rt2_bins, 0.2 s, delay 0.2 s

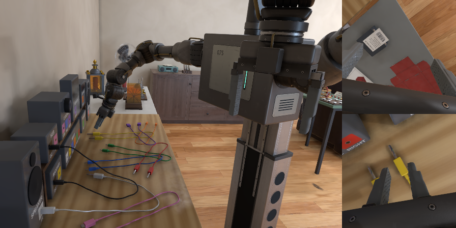R 444 -607 58, 35 -25 -90, -58 -81 0, 29. L 414 397 414, 0 0 -100, -34 94 0, 110. Base. Camera 768 669 534, -49 -82 -29, -86 50 6

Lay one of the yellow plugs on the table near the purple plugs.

0 130 126 119 128 128 130 188 128 128 128 128 128 128 0 128 128 128
